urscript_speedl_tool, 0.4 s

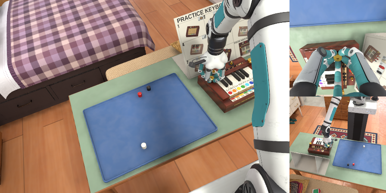R 198 730 676, 0 100 0, 57 0 82, 20, tips 0 -18 146, 17 -6 146, 11 14 146, -10 14 147, -17 -5 146. Base. Camera 826, -10 77 63, 99 13 0

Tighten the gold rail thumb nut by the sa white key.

speedl(in_tool([0.000, 0.000, 0.000, 0.00, 0.01, 1.04]), a=5)
rq_move(247)
set_thumb([0.000, -0.004, 0.001])
set_index([0.002, 0.002, 0.001])
set_middle([0.000, 0.002, 0.002])
set_ring([-0.003, -0.001, 0.000])
set_little([0.000, -0.005, 0.001])
set_base([0.000, 0.000, 0.000])
